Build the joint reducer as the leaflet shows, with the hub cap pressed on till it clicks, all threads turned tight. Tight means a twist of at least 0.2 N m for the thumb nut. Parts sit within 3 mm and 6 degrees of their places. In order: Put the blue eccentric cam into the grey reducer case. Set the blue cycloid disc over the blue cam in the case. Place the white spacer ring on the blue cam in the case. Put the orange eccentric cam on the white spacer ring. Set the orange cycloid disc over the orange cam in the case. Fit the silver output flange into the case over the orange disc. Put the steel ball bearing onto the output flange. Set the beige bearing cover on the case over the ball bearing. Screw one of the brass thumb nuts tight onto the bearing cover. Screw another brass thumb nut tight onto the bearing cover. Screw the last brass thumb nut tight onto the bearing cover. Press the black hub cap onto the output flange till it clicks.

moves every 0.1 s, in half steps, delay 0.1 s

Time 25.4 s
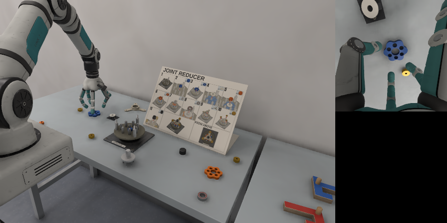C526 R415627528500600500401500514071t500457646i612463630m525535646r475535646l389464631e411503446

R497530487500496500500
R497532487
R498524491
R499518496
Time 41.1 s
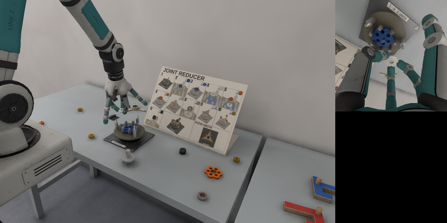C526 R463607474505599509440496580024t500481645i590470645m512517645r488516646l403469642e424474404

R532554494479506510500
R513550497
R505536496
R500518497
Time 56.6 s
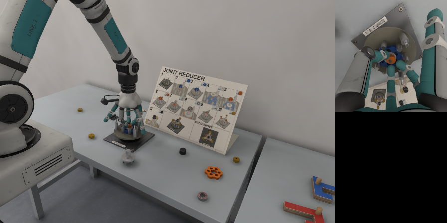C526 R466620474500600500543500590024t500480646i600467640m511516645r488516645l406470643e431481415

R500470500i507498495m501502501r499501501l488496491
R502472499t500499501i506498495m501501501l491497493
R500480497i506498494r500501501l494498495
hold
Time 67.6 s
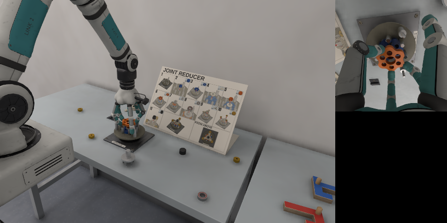C526 R466618474501600501400501501055t500466646i589471645m522529646r480529646l411471645e430480414

R500508497
R500508497
R500506497
R500506497
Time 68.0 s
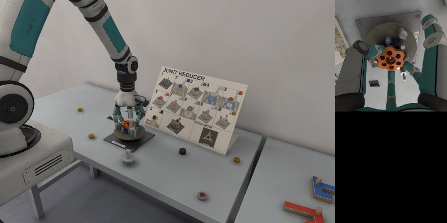C526 R466620474501600501400501501055t500466646i589471645m522529646r480529646l411471645e431481415

R500508497
R502508499
R502508499
R500508500t500515494m491488495r509488495
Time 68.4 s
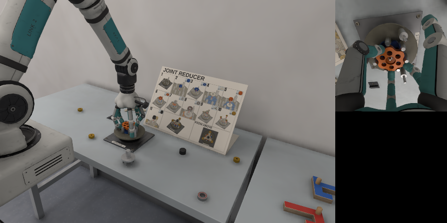C526 R466622474501600501400501501055t500466646i589471645m521529646r479529646l411471645e432482416

Rt500516494
hold
R500500497
hold
Rt500509497m495493497r505493497
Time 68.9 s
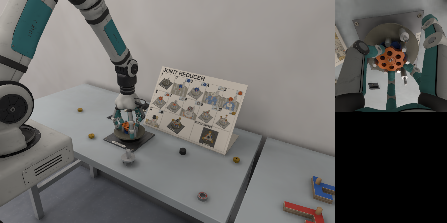C526 R466623474501600501400501501057t500465647i589471645m522530646r478530646l411471645e432482417

Rt500501500m500499500r501499500
Rt500499500m501500500r500501500
Rm501500500
Rt500499500m501501500r500501500
Rt500499500r500501500
Rt500497500m502502500r499502500
hold
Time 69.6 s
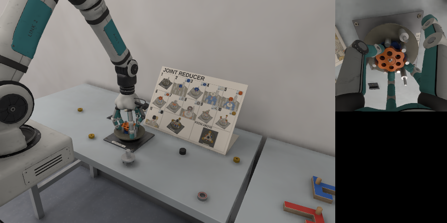C526 R466623474501600501400501501061t500464646i589471645m523532646r478532646l411471645e432482417

Rt500497500m501501500
Rt500497500r500500499
R502496499m499499500r500499500
R502490499
R502480499
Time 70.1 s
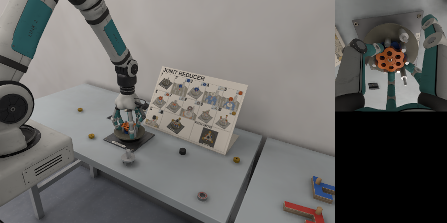C526 R466622474500600501400500501063t500461646i589471645m523532646r477532646l411471645e432482416

R502468499m499499500
R502454493503500497500t500502500i523493484m499499500r501498500l477493484
R506438479510504494500t500506500m497496500r503495500
R511438460521508488500t500509500m495493500r505493500
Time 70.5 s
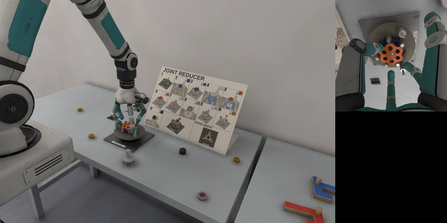C526 R466613473503600505400503503059t500463646i605466636m522530646r478530646l395466636e428477409

R517460439533512480500t500511500m494491500r506491500
R521484422533518477500t500511500m494491500r507491500
R524494407526524481500t500505499m498497499r502497499
R522500398512526493500t500512495i498501502m493491496r507490495l503501503
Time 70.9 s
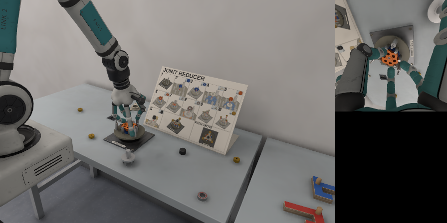C526 R471607457519595525403515518036t500475646i612464629m516522646r485521647l388464630e419470390

R518506396491526511500t500501500i501500500m499499500r501499500l499500499
R515514406474524525500t500501502m499499502r501498502
R511526423466520531500m500500502r500501502l498499498
R505534444470516530500t500505498i498500501m497496498r503496498l501500501
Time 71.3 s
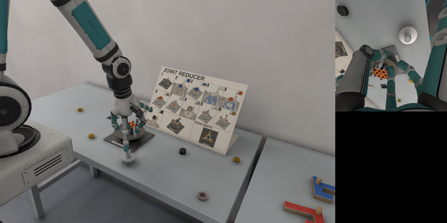C526 R474610437509599509406505533031t500478646i613464629m514520647r486518647l388464629e421470387

R503536469481510518500t500501500i499500500m500499500r501499500l500499500
R501528486491504508500i500500499m500500501
R499514493t500497502l499500499
R500502497498500501500i501500500
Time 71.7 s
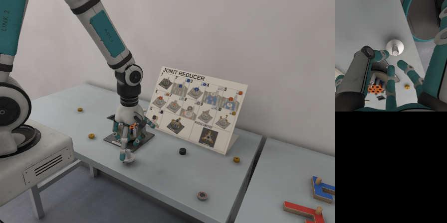C526 R474617432500600501407500538028t500479646i612464629m513518647r487517647l388463629e428472392

R499498498i500500501
Ri500500501
hold
hold
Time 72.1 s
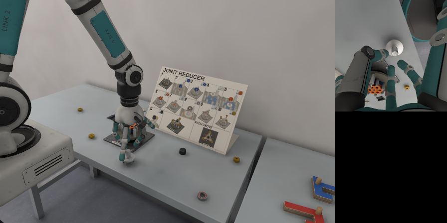C526 R474616432500600500407500538029t500478647i612464630m513518647r487518647l387464629e428472393

R496510495
R491520492i501500499
R489524491500502500500
R494524492
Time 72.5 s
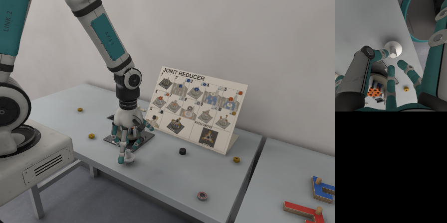C526 R472620431500600500408500538029t500478647i611464631m513518647r487518647l387464629e429473394

R496524495i502499498
R497522497
R499520498
R500518497i501500499
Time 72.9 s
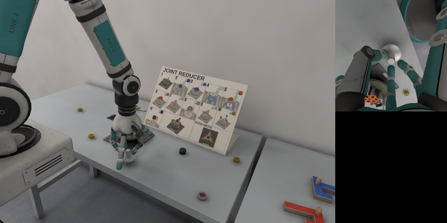C526 R472625431500600500408500538029t500478647i613463629m513518647r487518647l387464629e433475397

R500510497
hold
hold
Rt500502500m499498500r501499500
Rt500505500m497495500r503496500
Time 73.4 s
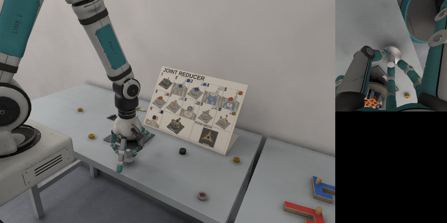C526 R472627431500600500408500538027t500479647i611464631m513518647r488517647l387464629e434475398

Rt500506500
Rt500506500m496495500r503496500
Rt500503498m497497498r502497498l500500501
Rt500510494i499500500m494492495r506492495l503501503
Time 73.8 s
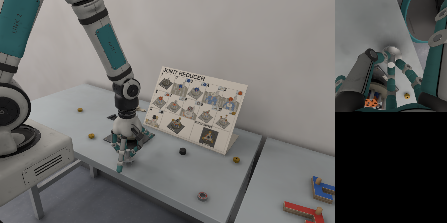C526 R472627431500600500408500538017t500484647i611464631m510513647r490513647l387463629e434475398

R500498500t500511493i495501504m494491494r506491494l506502505
R500492500t500513493i493502505m493490494r507490494l508502507
R499484498t500518489i495502504m490486490r510486491l507502505
R500470497t500518489i497501502l504501503
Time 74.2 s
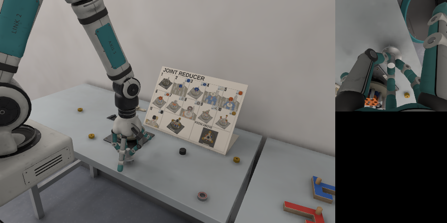C526 R472625431500600500408500538013t500486645i601467639m509512646r491512646l396466637e433475397

R500458497i499500501l503501502
R500460497t500516490m490487491r509488491
R499470498t500516491r509488492
R500482500t500515491i501500499m491488492l498499499
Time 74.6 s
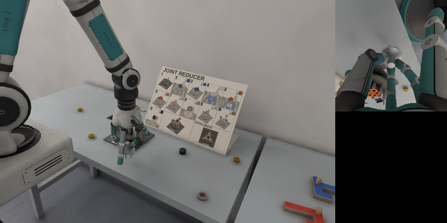C526 R472618430500600500408500538013t500486645i599468640m509511646r492512646l403468642e427472392

Rr508489492
Rt500514492m492489493r508489493
Rt500513493m492490493r507490493l499500499
R500496497t500512494m493490494r507491494
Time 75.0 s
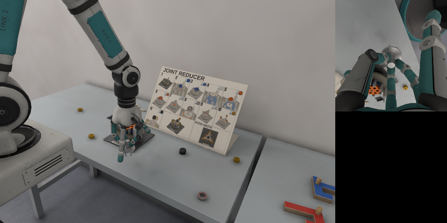C526 R472617431500600500408500538013t500486646i595469643m509512646r492512646l401468640e426472392

R500482500503500497500t500511494m493491494r506491494l501501501
R500462503506500492500r506492495l503501502
R501438520516496482500t500510494m494493495r505493495
R501422541525492474500t500509495m495493496r505494496l501500500
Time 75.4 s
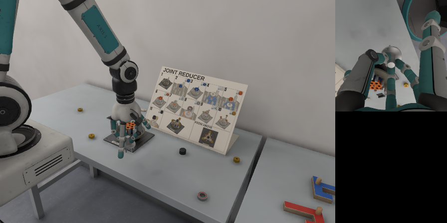C526 R472609433507600506407504537013t500486646i595469643m509512646r491512646l403469642e418469385

R499428571528486471500t500508496m495494496
R499446595528480474500l501500500
R495468609515478490500r504494496l503501502
R491484607497480505500t500507496m496494496l505502502
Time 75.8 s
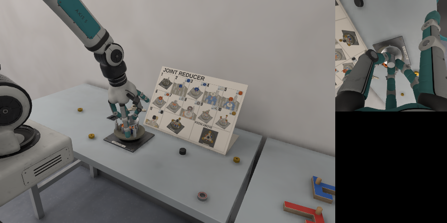C526 R471596456520595525404514525014t500486646i595469643m509512646r491512646l405469642e411468380

R489498598478482521500r504495497
R487508584465484530500
R487530566467488525500l503501501
R490552545477492516500t500508495r504494496
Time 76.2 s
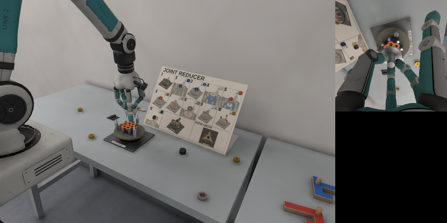C526 R468599471503600505401502514014t500486646i595469643m509512646r491512646l409470644e424473400

R494552521489496509500
R498538504m495494496
R499520496t500510495m494492495r505493495
Rt500511494m493491494r506492495
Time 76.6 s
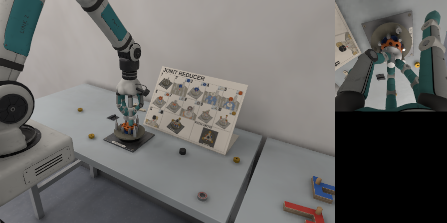C526 R467608474499600500401499512014t500486646i595469643m509512646r491512646l410471644e428477409

Rt500512494
hold
Rt500511494
R500500497499500498500
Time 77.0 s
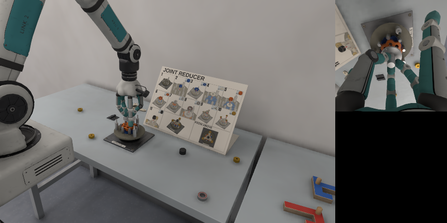C526 R467609474499600500401499512013t500486646i595469643m509512646r491512646l411471645e428477409

R500504497t500509494m495492495r505492495
R499506498500500497500t500509495m495493495r505493495
R500506497
R500508497t500510494m494492495
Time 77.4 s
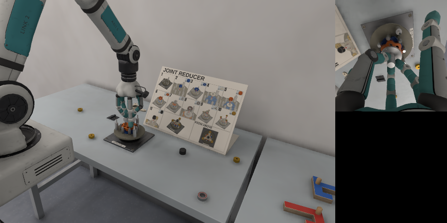C526 R467610474500600500401501512013t500486646i595469643m509512646r491512646l411471645e428478410

R500508497t500511494r506492495
R500508497
R500508497t500512493m493491494r506491494
R502508499
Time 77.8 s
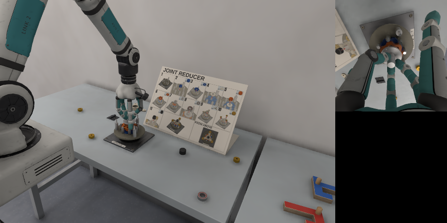C526 R467612474500600500401500512013t500486646i595469643m509512646r491512646l411471645e429479411

R502508499t500511494
R500508497
R500508497
R500506497
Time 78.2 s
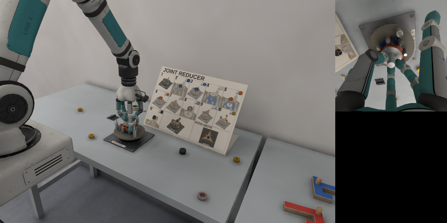C526 R467615474500600500401500512013t500486646i595469643m509512646r491512646l411471645e430479412

R500506497
R500508497m494491494r506492495
R502508499
R502504499
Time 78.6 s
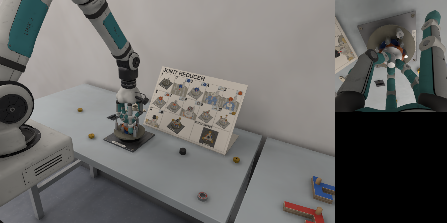C526 R467617474500600500401500512013t500486646i595469643m509512646r491512646l411471645e430480414

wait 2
Rt500506497i502499498m497495497r503496497
Rt500501500i501500500m500499500r500499500
Rt500499500m500501500r499500500
Rr499501500
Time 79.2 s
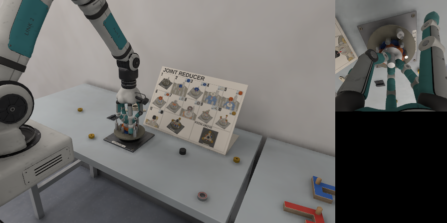C526 R467617474500600500401500512015t500485647i595469643m510513647r491512646l411471645e431480414

Rt500499499m500501499
Rt500499500i499500500r499501500
Rt500495500i503499498m503504500r498504500l496499498
Ri502499499m503504500
Ri503499498m502503500r499502500l494498497
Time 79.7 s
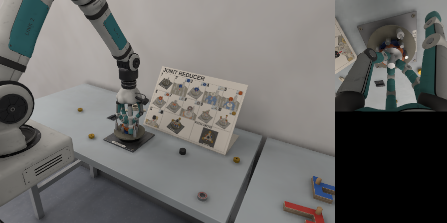C526 R467617474500600500401500512021t500482646i596469642m511515646r489515646l409471644e431480414

Ri509497493r499501500l488496493
R499496498i510497492l486495491
R499490498i510496492r499501501l486495490
R500480497t500496501i507497494m502503501r497504501l490497492
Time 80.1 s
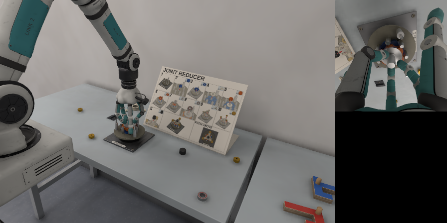C526 R467616474500600500401500512026t500479646i603467638m513517646r488516646l395466635e430480413

R500466497t500492501i510496491m504506501r495506501l493498495
R511456483506504495500t500492500r495506500
R535454455518514487500m503504500r497504500l498499498
R553462429532520479500
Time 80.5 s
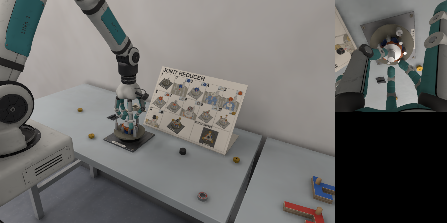C526 R469609472503600503401503514039t500472647i608464633m516522647r484522647l388464630e427475404

R557480418538520471500i503500498
R559494414534522472500i503500497
R567500405522528479500i503499497
R576500397510532487500i502499498
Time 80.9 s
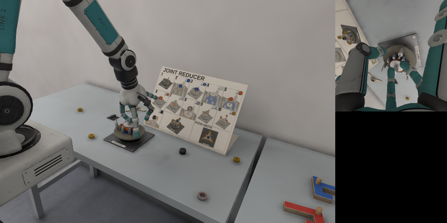C526 R485605452526593526408516536042t500471646i612464630m517523647r483523647l388463629e421470389

R583500397502532493500
R587500398499530496500
R591500400499530496500
R594500403499530496500
